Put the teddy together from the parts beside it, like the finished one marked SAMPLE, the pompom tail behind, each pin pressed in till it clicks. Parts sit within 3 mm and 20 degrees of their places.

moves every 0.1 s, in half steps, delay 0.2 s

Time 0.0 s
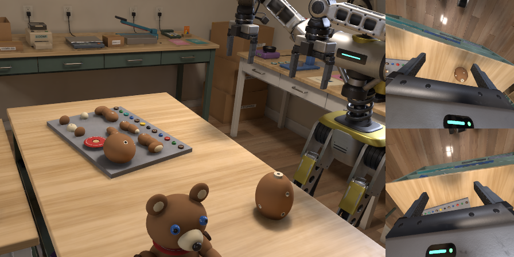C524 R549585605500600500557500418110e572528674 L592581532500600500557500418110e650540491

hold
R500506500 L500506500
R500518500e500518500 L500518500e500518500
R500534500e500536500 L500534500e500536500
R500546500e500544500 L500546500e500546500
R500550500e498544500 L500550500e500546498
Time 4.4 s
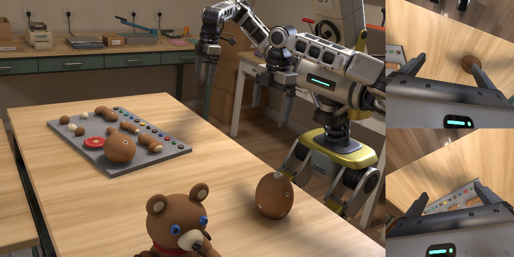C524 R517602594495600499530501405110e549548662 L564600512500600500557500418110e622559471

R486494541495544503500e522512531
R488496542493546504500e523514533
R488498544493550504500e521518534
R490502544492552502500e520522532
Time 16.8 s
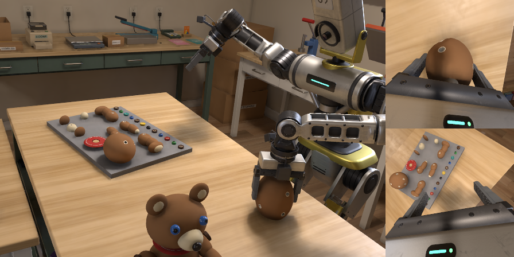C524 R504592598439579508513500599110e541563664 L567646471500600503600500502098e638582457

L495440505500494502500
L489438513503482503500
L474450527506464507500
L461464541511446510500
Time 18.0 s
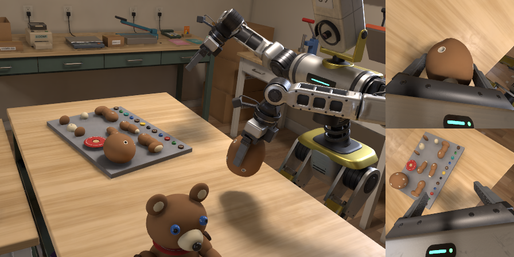C524 R504592598439579508513500599110e541563664 L545627496473595517542496591098e626575463

L442490564542422504500
L441488562544424501500
L441488560548426500500e463496524
L441488562551428499500
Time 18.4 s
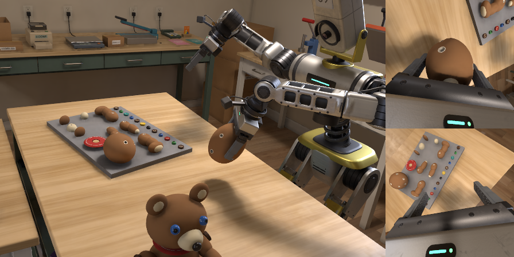C524 R504592598439579508513500599110e541563664 L532625510459588525486467593098e619576467

L441488562553430497500
L441488562555432496500
L442488564559434495500
L443488562563436494500
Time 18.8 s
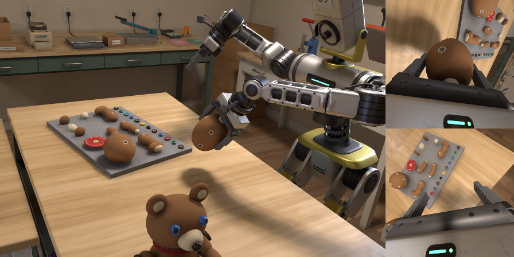C524 R504592598439579508513500599110e541563664 L519623523446578531443439555098e611576473

L446488557560442493500
L451490552556450492500
L462492538542462496500
L477494524528474497500
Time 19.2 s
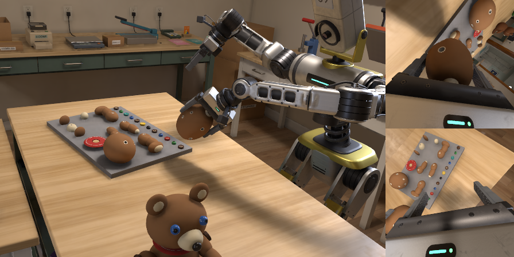C524 R504592598439579508513500599110e541563664 L506621538434566537427433488098e603578480

L490494511514488499500
L497496503504496501500
hold
hold
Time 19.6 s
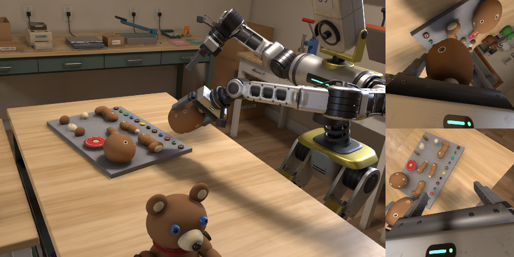C524 R504592598439579508513500599110e541563664 L503620542430562537428437471098e601578482

hold
B499500504
B499500510
B500500517
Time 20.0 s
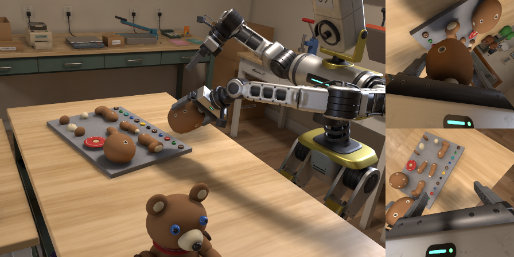C524 R504592597439579508513500599110e541563664 L503620541430562537429437471098e601578482

B501500524
L501498496 B500500531
B500500538
R502498500 B500500544
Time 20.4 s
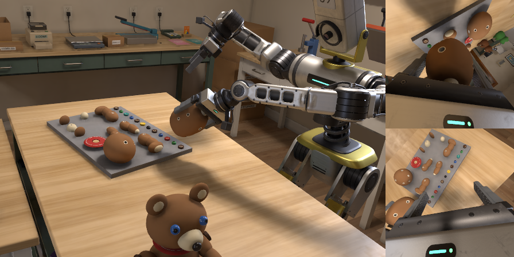C524 R503592588439579504506500600110e535563657 L506620532428562532431436466098e609578480

B500500550
R500500498 B500500556
L502498500 B500500561
B500500566
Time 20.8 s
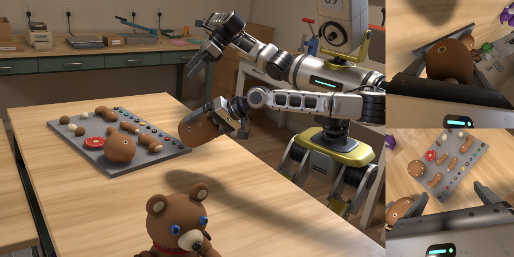C524 R504592568439579494491500600110e525563641 L515620513424562520437436456098e624578477

R502500500500498500500 B500500570
B500500574
B500500577
L502498500 B500500579
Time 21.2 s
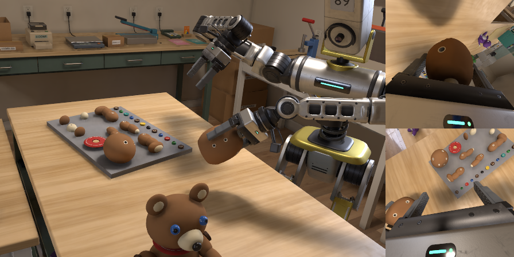C524 R511592536442579480466500594110e515563616 L535620485421562502449436442098e646578476

B500500581
B500500583
L500498500 B500500584
B500500584
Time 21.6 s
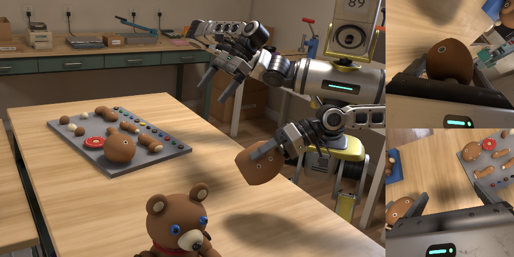C524 R524592510448579468447500585110e510563585 L558620465423562485463436432098e672578482

B500500583
B500500582
B500500581
B500500579
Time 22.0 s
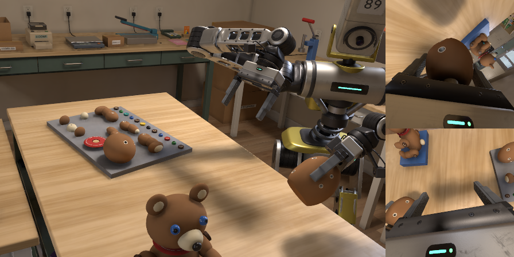C524 R545592484458579456427500569110e514563553 L590620449429562466481436425098e696578494

B500500576
B500500572
B500500568
B500500564
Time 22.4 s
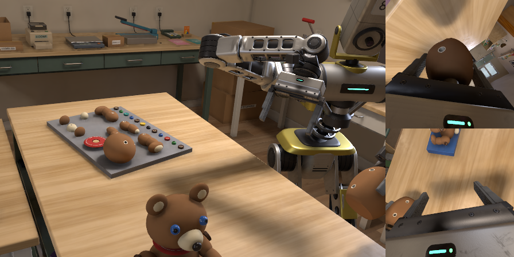C524 R570592465469579447413500550110e524563525 L622620442439562450499436423098e715578509

L498498500 B500500559
B500500553
B500500548
R498500500 B500500542
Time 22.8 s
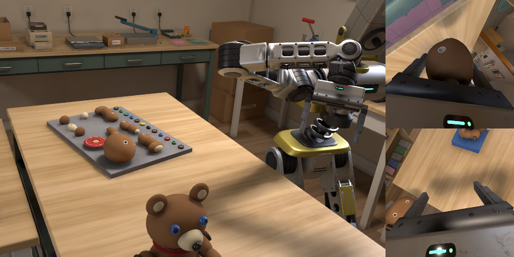C524 R592592455479579442406500534110e536563506 L647620441449562440513436424098e726578525

B500500535
L498498500 B500500528
B500500522
B500500515
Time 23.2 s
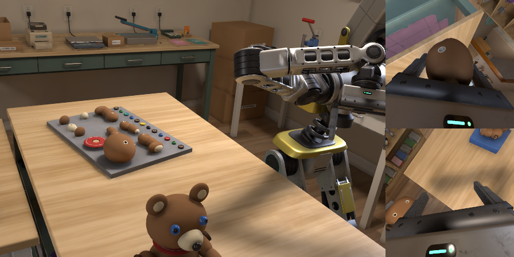C524 R606592451486579440403500523110e544563495 L662620443456562435521436426098e732578535

R498500500 L498498500 B500500507
B496500501
B487500500
B474500500
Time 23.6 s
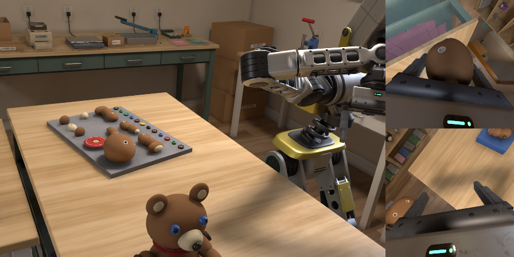C524 R610592450487579440402500520110e546563493 L666621444457562434523437426098e733578538

B461500501
B450500501
B442500501
R499498502 B438500500
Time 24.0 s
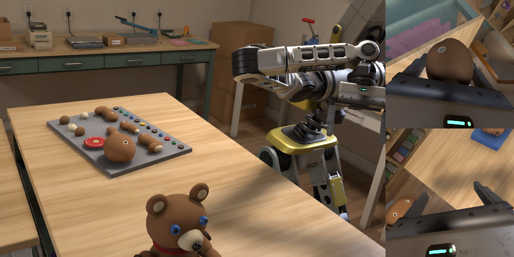C524 R601592467488579440402500520110e539563506 L656620460458562434523437426098e725578551

B438500500
B440500501
B444500501
B451500500
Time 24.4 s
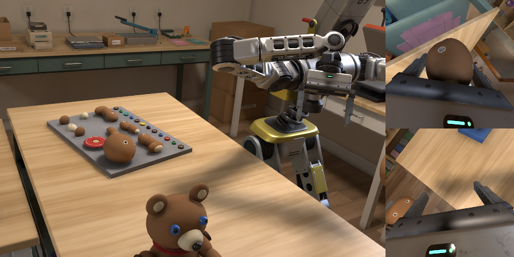C524 R589592487488579440402500520110e525563529 L645620481458562433523436426098e712578575

R500500500500502500500 B462500500
B474500500
B487500500
B497500497
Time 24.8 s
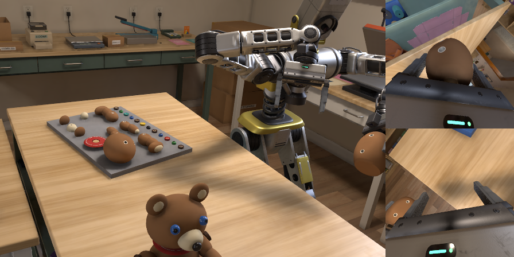C524 R580592503487579440402500521110e517563544 L636620497458561433523436427098e703578590

B501500489
B501500478
B500500466
R496500501 L496496501 B499500456
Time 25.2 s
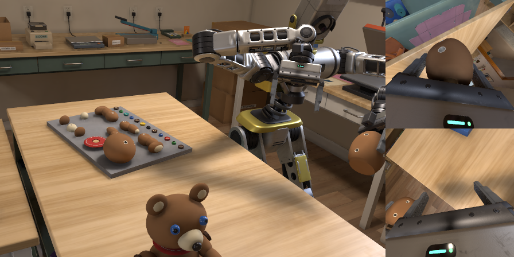C524 R574592504484579441403500525110e514563548 L629620496455562436520437425098e701578587

B499500447
B499500439
L498498500 B500500432
B500500427
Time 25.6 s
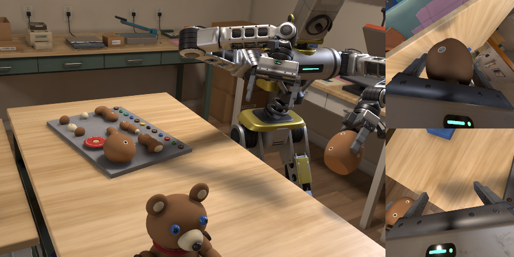C524 R555592511476579444408500539110e501563564 L609620494446562443509437423098e692578573

R499500502 B500500423
B500500422
B500500422
B500500424
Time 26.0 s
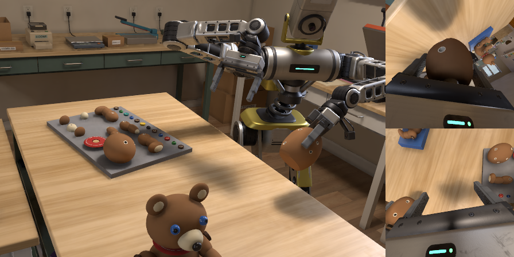C524 R528592526464579450419500559110e487564590 L577620497434562456491437423098e676578555

B500500427
R500498500 B500500432
B500500439
B500500447
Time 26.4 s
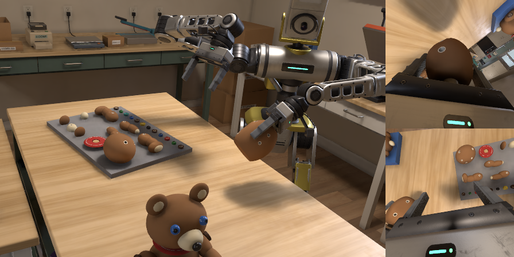C524 R506592546454579460434500575110e481564617 L547620507426562472475437427098e657578542

R502500500 B500500456
L502498500 B500500466
R501500498 B500500477
L504498499 B500500489
